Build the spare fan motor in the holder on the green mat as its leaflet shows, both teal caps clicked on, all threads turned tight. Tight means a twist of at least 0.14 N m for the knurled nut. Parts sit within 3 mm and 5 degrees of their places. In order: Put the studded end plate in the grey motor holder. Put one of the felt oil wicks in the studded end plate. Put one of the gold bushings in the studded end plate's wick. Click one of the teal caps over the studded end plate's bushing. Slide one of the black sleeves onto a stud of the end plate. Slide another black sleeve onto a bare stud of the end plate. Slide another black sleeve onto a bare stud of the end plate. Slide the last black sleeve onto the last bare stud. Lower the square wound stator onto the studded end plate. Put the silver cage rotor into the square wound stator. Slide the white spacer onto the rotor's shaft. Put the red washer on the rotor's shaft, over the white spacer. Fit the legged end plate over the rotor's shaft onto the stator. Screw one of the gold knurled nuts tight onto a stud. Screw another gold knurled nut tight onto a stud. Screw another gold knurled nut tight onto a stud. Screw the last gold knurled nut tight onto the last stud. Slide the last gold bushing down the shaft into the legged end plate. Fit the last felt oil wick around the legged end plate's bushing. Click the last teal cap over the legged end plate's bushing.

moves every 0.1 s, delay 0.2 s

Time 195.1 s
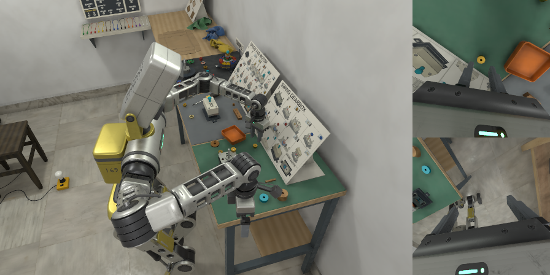C541 R516689377500600500500500400110e454636341 L547745522500600500434500575034e487685561

hold
L500509500
L500518499e503503497
L500522499
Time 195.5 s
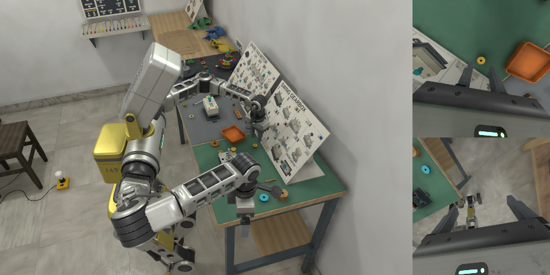C541 R516689377500600500500500400110e454636341 L547745522500600500434501575034e487685561

L500520500
L499516500
L500510500
L500505500
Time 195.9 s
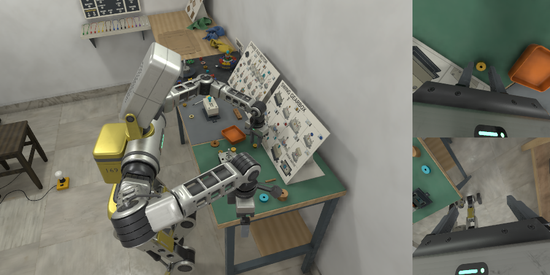C541 R516689377500600500500500400110e454636341 L547755522500600500434500575034e487688560

hold
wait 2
L500500500501500500466
hold
hold
